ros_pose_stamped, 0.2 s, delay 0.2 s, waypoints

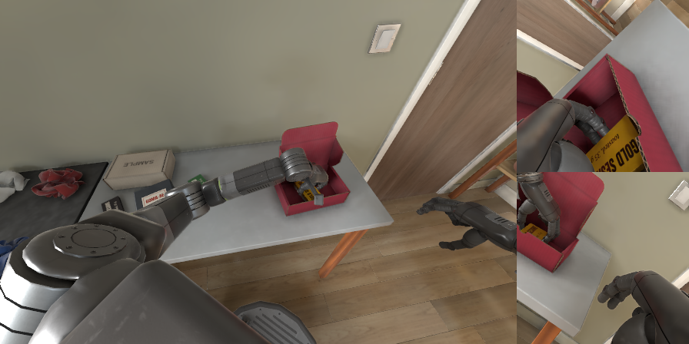R 502 -217 918, 16 28 -95, 67 67 31, 70, tips 15 4 124, 24 89 126, 6 89 125, -10 41 67, -21 39 59. L 527 112 833, 13 18 -97, -82 57 0, 52, tips 16 -10 125, 24 -78 126, 6 -77 126, -10 -43 56, -22 -42 50. Base. Head 31 45. Camera 82 41 1379, 57 37 -74, 52 -85 -2
right_pose: {position: {x: 0.5016, y: -0.2166, z: 0.9181}, orientation: {x: 0.372, y: 0.914, z: 0.161, w: 0.023}}
right_gripper: {position: 0.0702}
right_thumb: {thumb_x: 0.0152, thumb_y: 0.0040, thumb_z: 0.1244}
right_index: {index_x: 0.0237, index_y: 0.0890, index_z: 0.1257}
right_middle: {middle_x: 0.0060, middle_y: 0.0895, middle_z: 0.1254}
right_ring: {ring_x: -0.0097, ring_y: 0.0406, ring_z: 0.0666}
right_little: {little_x: -0.0211, little_y: 0.0390, little_z: 0.0595}
left_pose: {position: {x: 0.5273, y: 0.1118, z: 0.8327}, orientation: {x: -0.463, y: 0.879, z: 0.052, w: 0.099}}
left_gripper: {position: 0.0522}
left_thumb: {thumb_x: 0.0155, thumb_y: -0.0101, thumb_z: 0.1245}
left_index: {index_x: 0.0238, index_y: -0.0779, index_z: 0.1256}
left_middle: {middle_x: 0.0063, middle_y: -0.0767, middle_z: 0.1257}
left_ring: {ring_x: -0.0098, ring_y: -0.0426, ring_z: 0.0556}
left_little: {little_x: -0.0220, little_y: -0.0419, little_z: 0.0505}
base: {forward: 0.0000, left: 0.0000, turn_left: 0.000}
head: {pan: 0.547, tilt: 0.790}

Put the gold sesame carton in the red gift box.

right_pose: {position: {x: 0.5013, y: -0.2163, z: 0.9184}, orientation: {x: 0.373, y: 0.912, z: 0.165, w: 0.030}}
right_gripper: {position: 0.0709}
right_thumb: {thumb_x: 0.0153, thumb_y: 0.0038, thumb_z: 0.1243}
right_index: {index_x: 0.0237, index_y: 0.0892, index_z: 0.1257}
right_middle: {middle_x: 0.0061, middle_y: 0.0900, middle_z: 0.1249}
right_ring: {ring_x: -0.0097, ring_y: 0.0408, ring_z: 0.0665}
right_little: {little_x: -0.0213, little_y: 0.0394, little_z: 0.0591}
left_pose: {position: {x: 0.5273, y: 0.1119, z: 0.8333}, orientation: {x: -0.463, y: 0.879, z: 0.053, w: 0.099}}
left_gripper: {position: 0.0592}
left_thumb: {thumb_x: 0.0156, thumb_y: -0.0070, thumb_z: 0.1245}
left_index: {index_x: 0.0238, index_y: -0.0811, index_z: 0.1256}
left_middle: {middle_x: 0.0063, middle_y: -0.0812, middle_z: 0.1258}
left_ring: {ring_x: -0.0099, ring_y: -0.0413, ring_z: 0.0556}
left_little: {little_x: -0.0216, little_y: -0.0419, little_z: 0.0504}
base: {forward: 0.0000, left: 0.0001, turn_left: 0.000}
head: {pan: 0.530, tilt: 0.786}
